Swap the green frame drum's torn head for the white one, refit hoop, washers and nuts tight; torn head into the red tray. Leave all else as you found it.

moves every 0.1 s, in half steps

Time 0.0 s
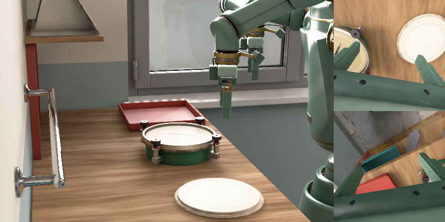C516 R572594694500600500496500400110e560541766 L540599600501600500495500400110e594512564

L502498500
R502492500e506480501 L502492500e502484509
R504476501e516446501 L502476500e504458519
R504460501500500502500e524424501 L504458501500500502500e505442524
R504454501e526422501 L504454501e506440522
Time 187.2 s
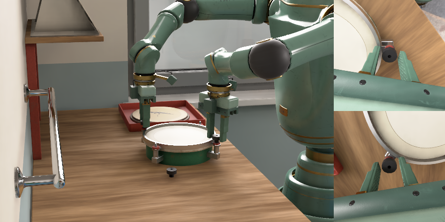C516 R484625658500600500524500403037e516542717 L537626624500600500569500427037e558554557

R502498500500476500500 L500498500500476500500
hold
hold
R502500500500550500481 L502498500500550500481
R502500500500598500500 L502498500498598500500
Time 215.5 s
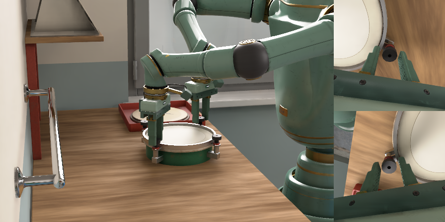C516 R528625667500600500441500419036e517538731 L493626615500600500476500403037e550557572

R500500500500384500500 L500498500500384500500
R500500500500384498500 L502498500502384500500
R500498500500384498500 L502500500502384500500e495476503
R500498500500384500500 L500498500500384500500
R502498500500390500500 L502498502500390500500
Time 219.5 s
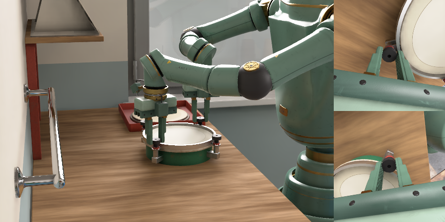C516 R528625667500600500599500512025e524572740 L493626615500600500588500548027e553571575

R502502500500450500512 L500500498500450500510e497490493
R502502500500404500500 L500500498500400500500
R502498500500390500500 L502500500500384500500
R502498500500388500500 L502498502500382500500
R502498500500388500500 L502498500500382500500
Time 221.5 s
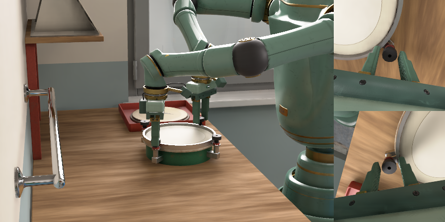C516 R528626667499600500450500413037e517537731 L493626615500600500509500400037e550557573

R500498500500388500500 L502498500502382500500
R502500500500388498500 L500498502502382500500
R502500500500390498500 L500498500500384500500
R500498500500390500500 L502498500500384498500
R500498500500388500500 L502498500502382500500
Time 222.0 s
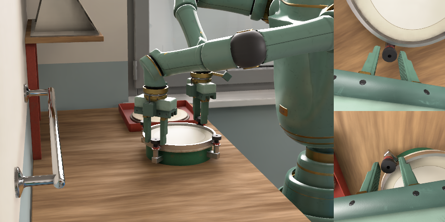C516 R528626667500600500552500415037e517530727 L493626615500600500594500465037e549552573

R502498500500398500500 L500498500502392500500
R500498500500438500500 L502500500500434500500
R502498500500478500500 L502498502500478500500
hold
L500498500500500500500
R500500500
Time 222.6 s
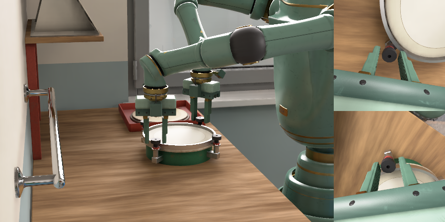C516 R528625667500600500581500441037e518527725 L493626615500600500600500505037e548549574

R500500500500508500481 L502500500500508500481
R500500500500548500500 L502500500500548500500e500502498
R502500500500592500500 L500500500500592500500
R502500500500610500500 L500500500500610502500
R502500500500612500500 L500500498500614502500
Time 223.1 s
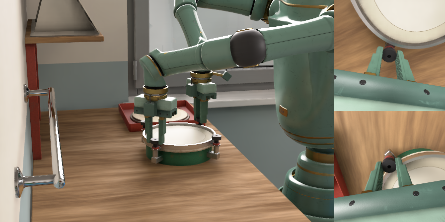C516 R528626667500600500545500411025e517531727 L493626615500600500591500460026e549552573

R502500500500614500490e499520514 L500500498500614500500
R502500500500614500500 L500500498500614500500
R502500500500614500500 L500500500500614500500
R500500500500612500500 L500500500498612500500
R500500500500612500500 L500500500500612502500
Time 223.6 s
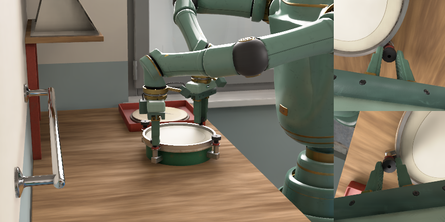C516 R528626667500600500434500425025e517538732 L493626615500600500496500400026e550557573

R500500500500614500500 L502500500500614502500
R502500498500614500500 L502500500498614500500
R500500498500614500500 L502500500498614500490
R500500498500612500500 L502500502500612500500
R500500498500612500500 L502500502500612500500
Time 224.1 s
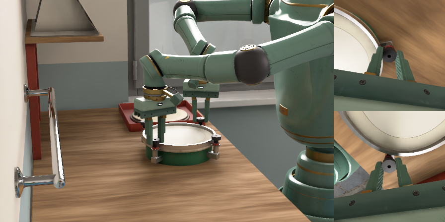C516 R528626667500600500401500513025e518547735 L493626615500600500415500448026e551562573

R500500500500612500500 L503500503500614500500e500510498
R500500500500612500500 L503500503500614500500
R500500498500612500500 L503500503500614500500
R500500498502612502500 L503500503500614500500
R500500498502614500500 L503500503500614500500
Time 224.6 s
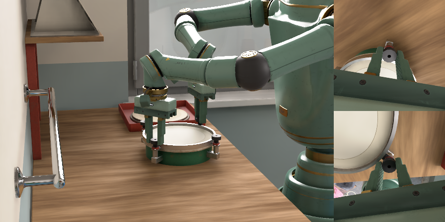C516 R528626667500600500475500597025e519556738 L493626615500600500420500560026e552565573

R500500498500612500500 L503500503500612500500
R502500498500614502500 L503500503500614500500
R502500498502614502500e510530502 L503500503500614500500
R502500500500614500500 L504500501500616500500
R500500500500606500500 L504500501500608500500
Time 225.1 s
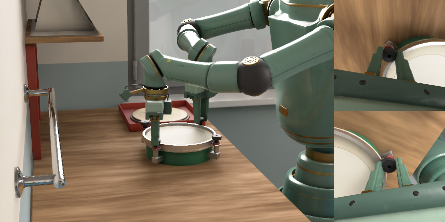C516 R528626667500600500574500567025e522566740 L493626615500600500516500599026e553569574

R500500500500564500500 L502500500500566500500
R502500500500524500500 L502500500500526500500
hold
hold
R500500500500540500500
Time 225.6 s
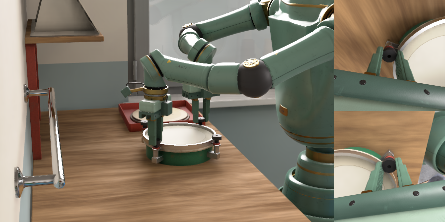C516 R528626667500600500590500543025e523569740 L493626615500600501543500590026e553570575

R500500500500572500500
R500500500500552500500
R502500500500520500500
hold
hold
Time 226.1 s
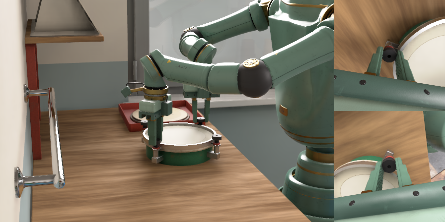C516 R528626667500600500599500510025e524572740 L493626615500600500544500590026e553570575

R500500500500502500515 L502500498500500500514
hold
hold
R502500500
R502498500 L500496502
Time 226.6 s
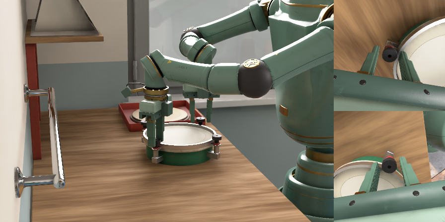C516 R528626667500600500600500510040e524572740 L494627615500600500544500590040e553570574

R502490502500498500500 L502490500
R499480504500492500508 L506480499500494500508
R497468512500478500500 L521466490500478500500
R495458523500460500512 L537456481500460500512
R490458539500440500500 L560454470500442500500
